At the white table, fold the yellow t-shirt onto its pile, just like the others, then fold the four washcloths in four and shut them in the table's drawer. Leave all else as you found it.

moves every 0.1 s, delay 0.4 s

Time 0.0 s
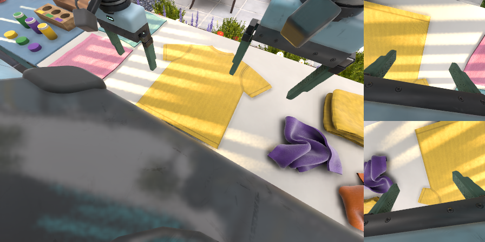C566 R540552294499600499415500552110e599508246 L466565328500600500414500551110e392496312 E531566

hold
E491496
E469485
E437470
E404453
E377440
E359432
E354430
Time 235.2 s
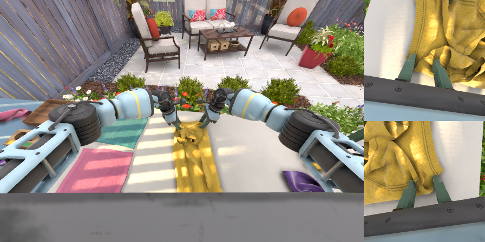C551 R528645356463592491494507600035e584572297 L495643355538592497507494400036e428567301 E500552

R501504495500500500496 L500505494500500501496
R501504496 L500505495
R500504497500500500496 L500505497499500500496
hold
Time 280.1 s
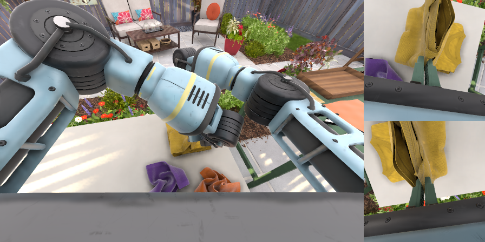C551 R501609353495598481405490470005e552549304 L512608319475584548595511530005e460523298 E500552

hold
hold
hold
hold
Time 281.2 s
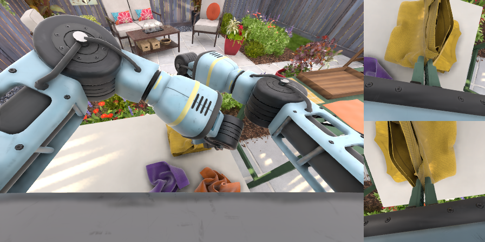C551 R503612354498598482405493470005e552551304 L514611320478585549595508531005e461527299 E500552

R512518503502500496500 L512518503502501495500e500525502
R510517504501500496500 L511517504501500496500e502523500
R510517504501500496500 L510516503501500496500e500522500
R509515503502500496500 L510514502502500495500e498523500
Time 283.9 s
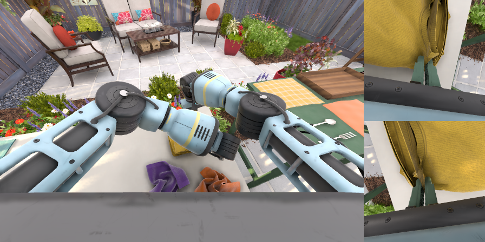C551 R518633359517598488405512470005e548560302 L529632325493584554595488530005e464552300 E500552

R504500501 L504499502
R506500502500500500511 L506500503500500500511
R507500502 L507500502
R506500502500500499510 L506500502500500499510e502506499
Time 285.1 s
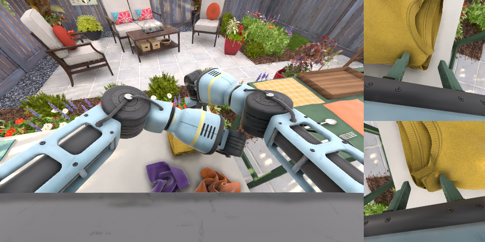C551 R524631360518598487406513470060e551559303 L535630326494584554594487530060e467553298 E500552

hold
hold
hold
L500501500
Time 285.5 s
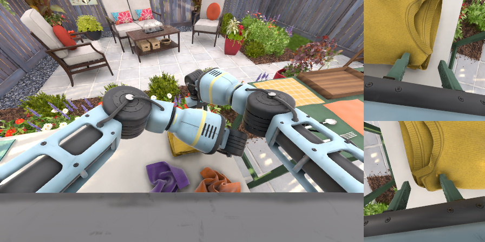C551 R524631360518598488406514470060e552559303 L535630327495584554594487530060e468553298 E500552

hold
hold
L501501501
hold
L500501500
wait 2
R501497500 L501497500
R501492500499500501500 L501492500
R501486501499500502500 L500486501499500501500e498496501
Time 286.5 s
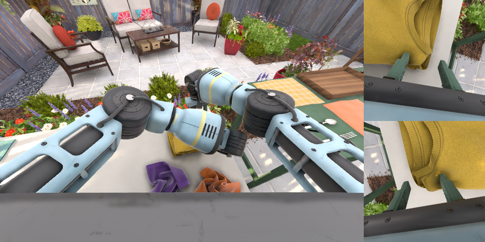C551 R524631360518598488406514470060e552559303 L535630327494584554594487530060e468554298 E500552

R500481500499500503497 L499481500499500503497e496499501
R497477499499501504500 L497478499499501504500e497496502
R494477496498501505500 L495478496499501505500
R489476493498501506500 L489475492498501507497
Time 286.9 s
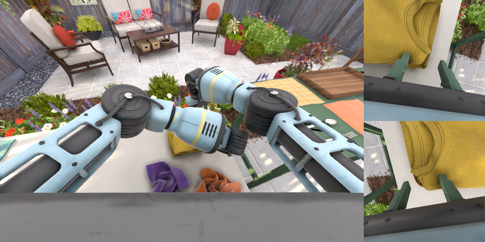C552 R524628361517598487406512470060e554557303 L535627327494584554594487531060e467552298 E500552

R483475488498501507494 L482475486498501508494
R477474484498502508500 L475474482498501508500
R472473481498502508500 L470474479498501507500
R475477483498501506500 L473478480498501506500
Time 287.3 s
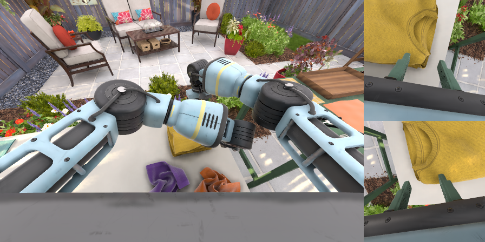C552 R521617359509598485405505471057e559552304 L532617325488585552595495529054e465548299 E500552

R481483487498500504500 L478484484498501505500
R489491492 L488492491499500503500
R496498497499500501500 L496497497
hold
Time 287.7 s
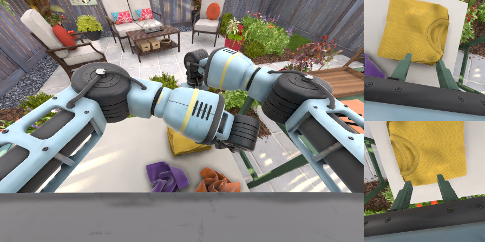C551 R511606352499598482404494473051e563548305 L521606316481585550596506527051e459540301 E500552

hold
R500500500
L500501500 B496503502
B488509506
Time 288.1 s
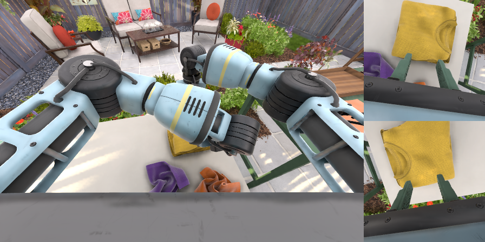C551 R508604350497598481404491473051e563547305 L518604314479584549596509527051e457539302 E500552

B479515511
B470521516
B463526520
B458530522
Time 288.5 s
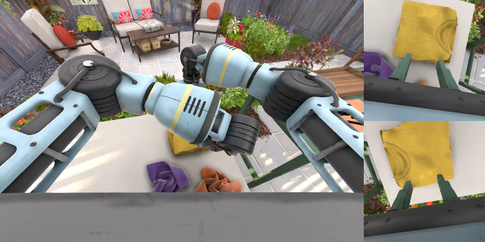C552 R508604349496598480404491473051e562547304 L518604313478585549596509527051e456539301 E500552

B454532524
B453533525
B454533525
B457531523
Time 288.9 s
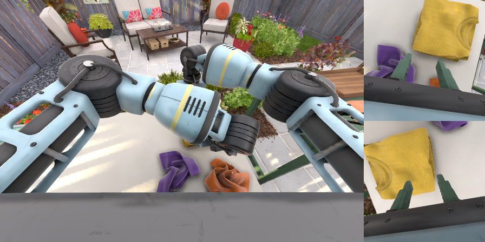C552 R508604350496598481404491473051e563547305 L518604314478585549596509527051e457539302 E500552

B461527520
B467523517
B475518514
B483512509
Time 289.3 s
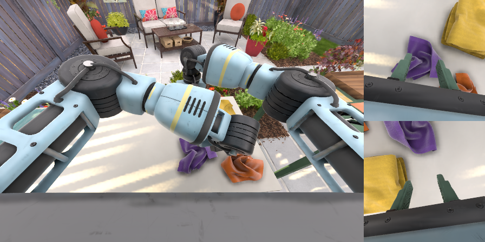C551 R508604350497598481404491473051e563547305 L518604314479584549596508527051e457539302 E500551

B492505504
hold
hold
hold
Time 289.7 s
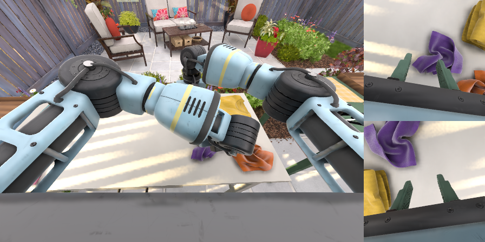C551 R508604350497598481404492473051e564547305 L518604314479584549596508527051e458539302 E500551

hold
hold
hold
hold
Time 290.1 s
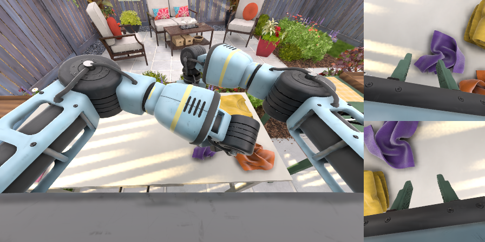C552 R508604350496598481404491473051e563547304 L518604314478585549596509527051e457539301 E500552

hold
hold
R502503498500501499500 L498503500500503499500
R505507496499502498497 L496507499499507498497
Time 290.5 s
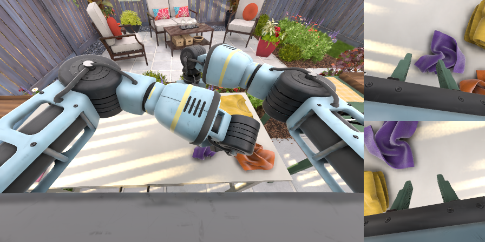C552 R508604350497598481404491473051e563547305 L518604314478584549596509527051e457539302 E500552

R507512495498503497500 L494512499498510498500
R509515494498504496500 L494516498498512497500
R509518493498504496500 L494518498498514496500
R508519493497504496500 L494519498498515496500
R507519494497504496500 L495520498498514496500
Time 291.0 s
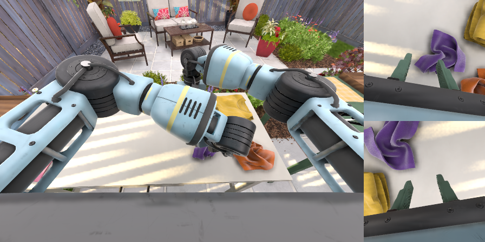C551 R509606349498598480404493475048e564548305 L517606313483585550598507520048e453540303 E500552

R506520495498505496500 L496520497498514496500
R505521496498504496500 L498520498498514497497
R504521497498504496500 L500521498498514497500
R502521498498504496500 L500522499498512497500e487509500
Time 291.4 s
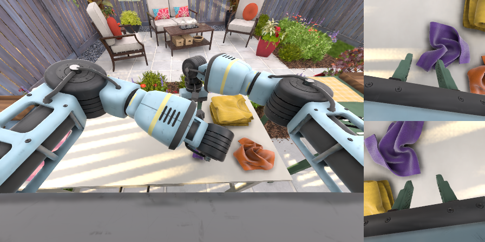C551 R513614346503597476402498481048e565552304 L514614313498587549600502499048e443544304 E500552

R501522499498503497500 L500522499499509497500e491510499
R501523500 L501522500e497513499
R501523500 L501523500e501515499
R500520500 L500520499e502513499
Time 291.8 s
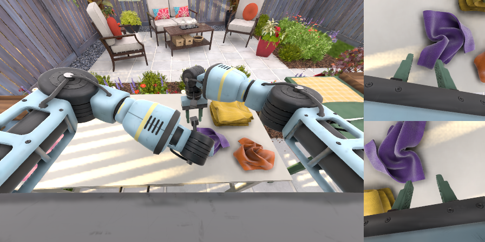C551 R515623344507596473401504487048e562557304 L514623312513588545598497479045e436548304 E500552

R499514500 L500514500500500500500
R500507500 L500507500
hold
R500500500
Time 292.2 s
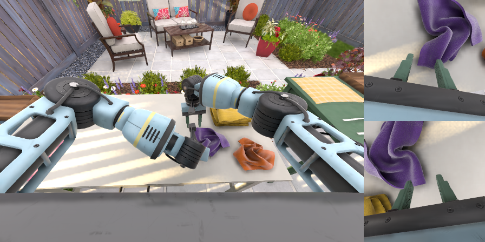C551 R515633344508595471401505489048e559562303 L514633312517588544596495473045e436554304 E500552

hold
R500501500 L500501500
R501503500 L500503500
R503506501 L500506500
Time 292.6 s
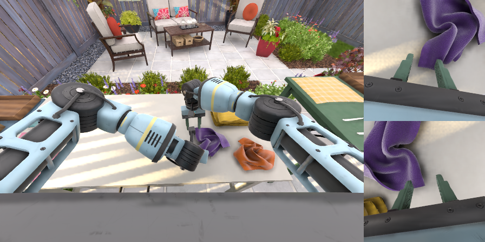C551 R515636344508595471401505489048e558563302 L514636312517588544596495473045e436555304 E500552

R504509501 L500509500
R504510501 L500510500
R503510500 L500510500
R501510500 L501510500
R500510500 L501508500
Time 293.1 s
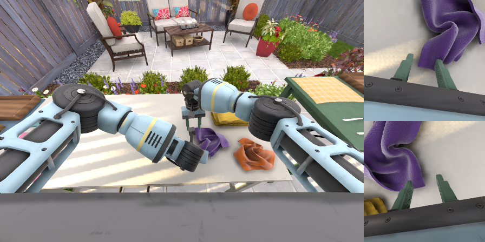C551 R516638344508595471401505489048e558564302 L514638312517588544596495473045e437557303 E500552

R500509500 L500507500
R499507500 L500506500
R499505500 L500505500
hold
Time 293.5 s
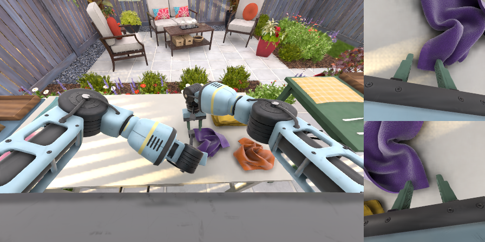C551 R517642344508595471401505489048e557567301 L514642312517588544596495473045e437560303 E500552

R501502501500500500497
hold
R500501500
hold
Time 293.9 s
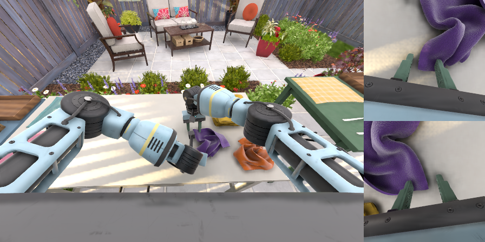C551 R517645344508596472401505489048e556568301 L514643312518588544596494473045e437561303 E500552

hold
hold
R502501501500500501495 L501504499499500501495
R504501501 L503503499
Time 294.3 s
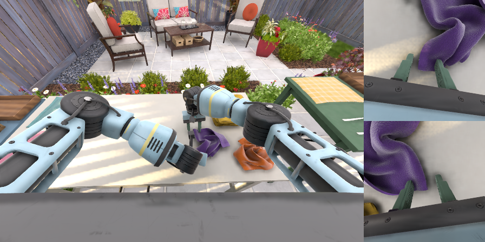C551 R517645344509596472401506489045e556568301 L514643312518588544596494473045e437561303 E500552

R505501501500500500494 L504503498500500501494
R506501501 L505503498500500501494e508499500
R505501500500500500495 L504503499500500501494
R505502501 L503503499500500501494
R504502501500500500494 L503503499499500501494
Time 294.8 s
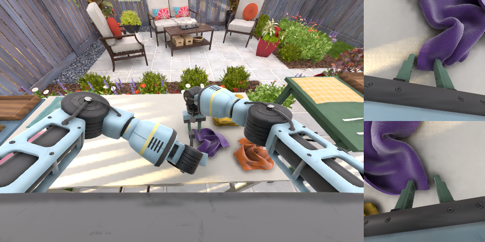C551 R518645344508596472401505489035e557568301 L515643312518588544596494473036e438561303 E500552

R504501501 L503504499499500501494
R504502500499500500494 L503504499500500501494
R505502500 L503503499500501501494
R504502501500500501494 L503504499499501501494
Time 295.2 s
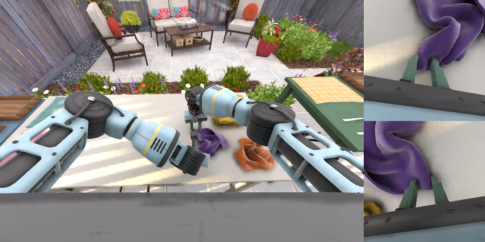C551 R520645345508596472401506489024e558568301 L517643311518588544596494473024e440561303 E500552

R505502501 L504504499499500501500
R504502500500500500500
hold
hold
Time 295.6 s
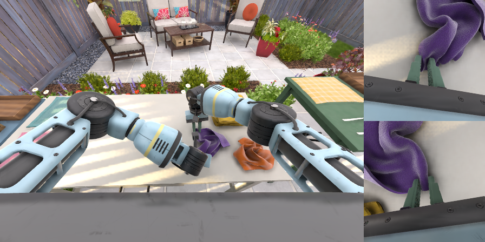C551 R521645345508595471401505489014e560568301 L518643311518588544596494472013e441561303 E500552

R502502501500500500495 L501504500500500500496
hold
L500504500500500501497
hold
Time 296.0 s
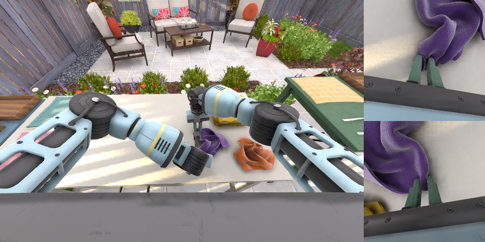C551 R522645345508596472401505489014e560568301 L519643311518588544596494473012e442561302 E500552

R501502500500500500496
R501502500500500500504
L500504500499500501497
hold
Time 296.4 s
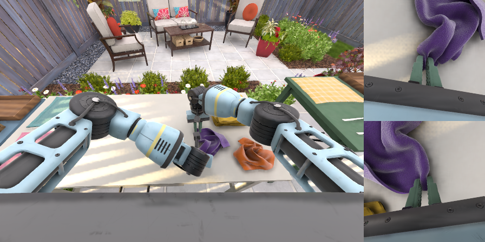C551 R522645345508596472401505489013e560568301 L519643311518588545596495473009e442561302 E500552

hold
hold
R501497501 L498500501500500500497
R500492501 L498494500
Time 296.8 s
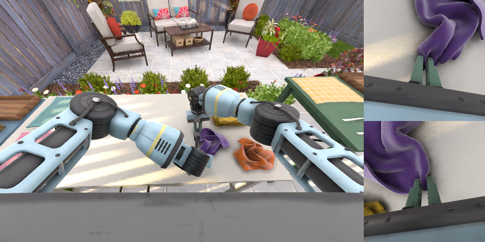C551 R522645345508596472401505489013e561568301 L519643311517588544596495473007e442561302 E500552

R499485502500501500500 L498487499
R499480503500502500504 L498482498499501501500
R498479503499504500500 L497480497e496483503
R497479503499506500500 L496480496499501500500e495483503
R497479504499507499500 L496481495499502500500
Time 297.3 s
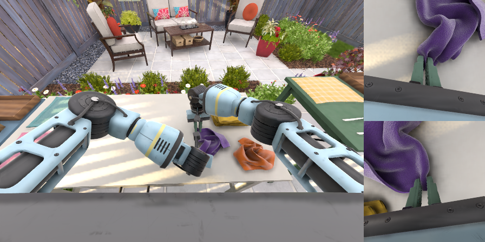C552 R522642345508596472401505489012e562565302 L519641310518588544596494473006e441559302 E500552

R498480505499507499500 L495482494
R498483504499505500500 L496485495500502500500
R498489503499503500500 L497491496
R499494502499502500500 L499495498
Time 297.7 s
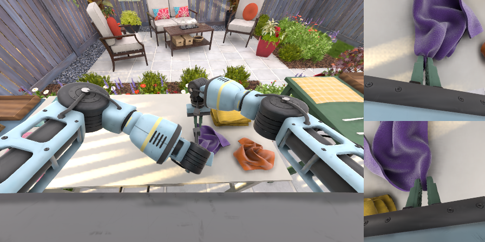C551 R521633346506595471400505496012e562561303 L517632309518589543596495472006e439553304 E500552

R500499500500501500500
R501501500
L500501500
hold
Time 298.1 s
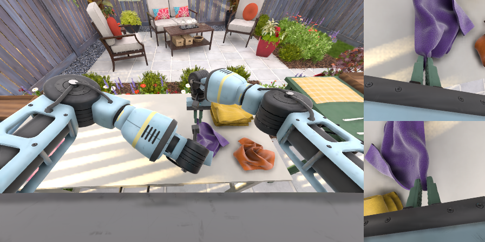C551 R520626348504595469400505502012e561558303 L516626307519589542595494469006e437550304 E500552

hold
hold
hold
R499491501500503501500 L497490499499500501500
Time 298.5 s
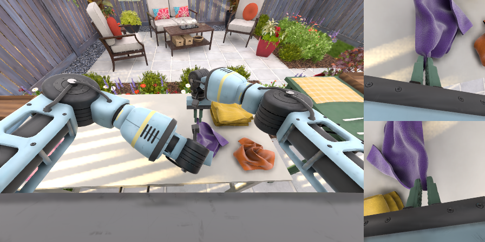C551 R520626348504595469400505503012e561558303 L516626306519589542595495469006e437550304 E500552

R498480502501505501500 L492479498499500502500
R497468503502508501500 L487468498499500502500e489474500
R496462503501511502500 L484463498499500503500e484469500
R496459504501512502500 L482460498499501503500e482468498
R496464502501512502500 L480465498498501503500e479473497
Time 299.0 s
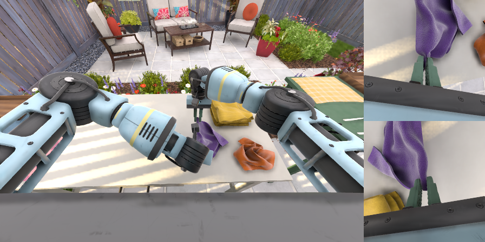C552 R520622349502595470400504507012e563556304 L514621306517589542595496470006e435547304 E500552

R496468501502512502500 L479468500499502503500e478475495
R496472501502512502500 L478472501499505504500
R496474501502514503500 L478474503499509504500
R496478500502515503500 L476478504499513505500
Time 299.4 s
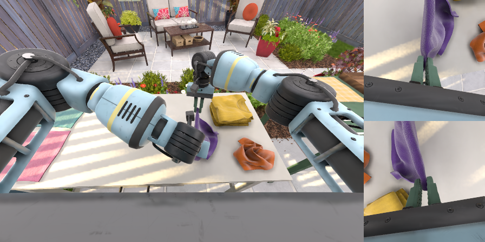C551 R518605350494596472403501524012e568548304 L507605305515591540595498469006e428534303 E500551

R497479500503515503500 L475479506500515505500
R497479498503515503500 L473480508500515505500
R497481498502515503500 L472481510500515505500
R496482498502515503504 L471483512500515505500
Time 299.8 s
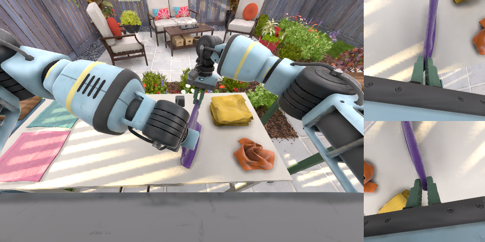C551 R516594350486596477410497543012e574544304 L497594306514592537590503457006e416525300 E500552

R496485497502515503500 L471485514500515505504e470492482
R496486497502515503500 L472486514499515505500
R496488497503515502504 L472488514500515505500
R495489498503515502500 L472490514501515505500
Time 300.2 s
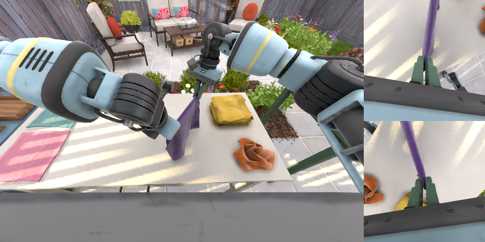C551 R514586349477596485422491562008e580541303 L485585310516593534578509438006e400521293 E500552

R494491498503516502500e509491497 L472491515501515504500
R493492498503516501500 L472491516501515503500
R491492498503516500500 L472492517502515503500
R489492498503516500500 L472493517502515504500
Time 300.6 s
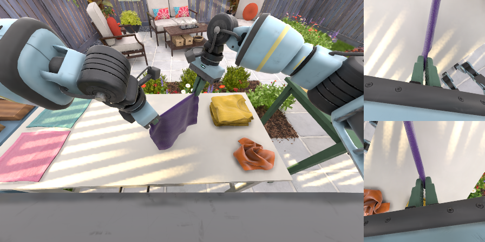C551 R512580348472596494439486578006e586538301 L473580316517594530561514422006e388520285 E500552

R486493497503515500500 L472493519502515504500
R485494497503515500500 L472494521502515503500
R483494496503516500500 L471495522502515503500
R481495495503516500500 L471495523502515504500e491502491
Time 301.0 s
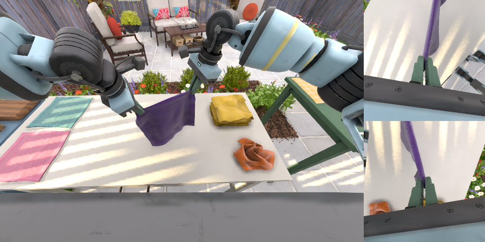C551 R507576346470595505459482589006e587535301 L461576324520594529541519411006e379523278 E500552

R480496495503516500500 L471496524502515504500
R480498495503515500500 L473497524502514503500
R483499496503512500500 L477499520502511503500
R488500497502509500500 L483500515502508503500
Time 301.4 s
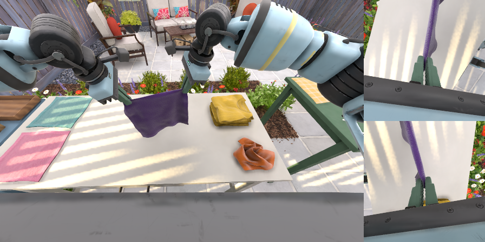C551 R500573344472595516481478596006e583531301 L449573333523594527519523405006e374525274 E500552

R495500499 L491500509501505502500
hold
L499501501
hold
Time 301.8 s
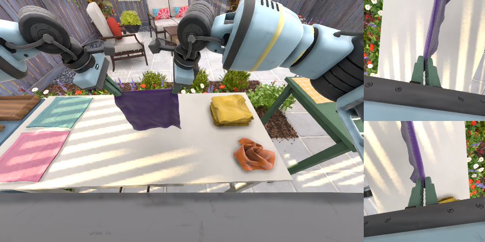C551 R492572342474594524499474597006e578528302 L440572341525594525502526403006e373527272 E500552

hold
hold
hold
hold
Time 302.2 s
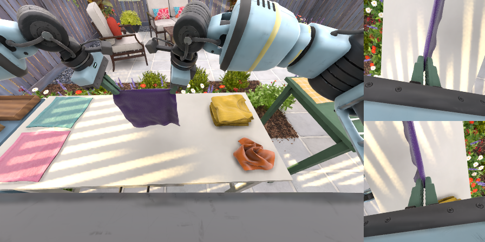C551 R491572342474593525500474597006e577528302 L439572342525594525500526403006e373527273 E500552

hold
hold
hold
hold
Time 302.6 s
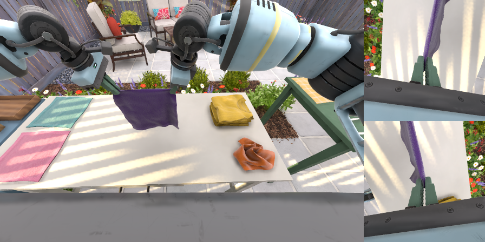C551 R491572342474593525500474597006e577528302 L439572342525594525500526403006e373527273 E500552

hold
hold
hold
hold
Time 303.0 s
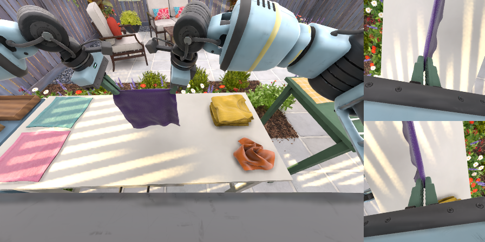C551 R491572342474593525500474597006e577528302 L439572342525594525500526403006e373527273 E500552

hold
hold
hold
hold
